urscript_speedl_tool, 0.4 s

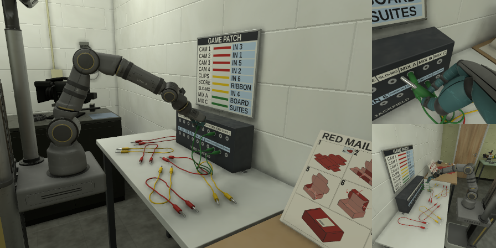R 58 268 1062, 8 77 63, 91 19 -36, 3, tips 13 27 104, 13 48 105, 6 38 53. Base. Camera 459, 0 24 97, 100 -1 0

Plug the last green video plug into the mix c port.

speedl(in_tool([-0.048, 0.103, -0.044, -0.47, 0.19, 0.63]), a=5)
rq_move(255)
set_thumb([0.000, 0.000, 0.000])
set_index([0.000, 0.000, 0.000])
set_middle([0.000, 0.000, 0.000])
set_base([0.000, 0.000, 0.000])
